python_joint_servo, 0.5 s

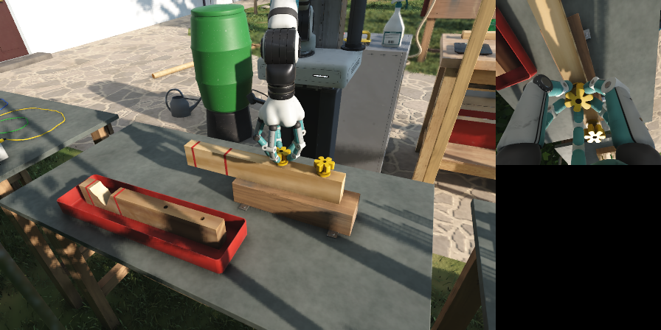R joints -17 29 104 0 47 -91, 569 155 176, 0 0 -100, -29 96 0, 41, tips 0 -29 146, 25 -8 145, 17 21 146, -16 23 146, -28 -8 146. Torso joints 719. Base. Camera 1178 403 584, -72 -41 -56, -46 89 -6
arm.servo_j([-0.291, 0.510, 1.809, 0.007, 0.821, -1.581])
arm.gripper.move(0.041)
arm.move_thumb(0.000, -0.029, 0.146)
arm.move_index(0.025, -0.008, 0.145)
arm.move_middle(0.017, 0.021, 0.146)
arm.move_ring(-0.016, 0.023, 0.146)
arm.move_little(-0.028, -0.008, 0.146)
torso.move(0.719)
base.move(0.000, 0.000, 0.000)

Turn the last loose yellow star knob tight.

arm.servo_j([-0.292, 0.511, 1.808, 0.006, 0.826, -0.519])
arm.gripper.move(0.026)
arm.move_thumb(0.000, -0.019, 0.141)
arm.move_index(0.012, -0.004, 0.139)
arm.move_middle(0.006, 0.009, 0.139)
arm.move_ring(-0.007, 0.010, 0.139)
arm.move_little(-0.012, -0.004, 0.139)
